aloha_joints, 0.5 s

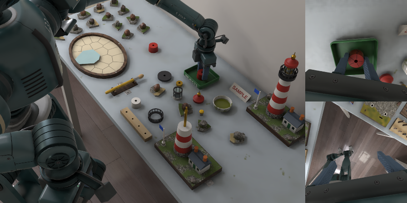R joints -7 123 19 118 -56 83 -146, 347 -333 1176, 0 0 -100, 0 -100 0, 110. L joints 71 59 -101 63 -86 62 35, 479 486 826, 0 0 -100, 52 -86 0, 38. Torso joints 462. Base. Camera 583 -626 1850, -18 66 -73, 97 26 -1
[1.243, 1.032, -1.761, 1.101, -1.505, 1.079, 0.611, 0.35, -0.115, 2.150, 0.327, 2.064, -0.979, 1.452, -2.553, 1.00, 0.462, 0.000, 0.000, 0.000]

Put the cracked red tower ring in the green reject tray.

[1.242, 1.032, -1.761, 1.101, -1.504, 1.078, 0.611, 0.49, -0.115, 2.151, 0.327, 2.064, -0.979, 1.452, -2.553, 1.00, 0.462, 0.000, 0.000, 0.000]
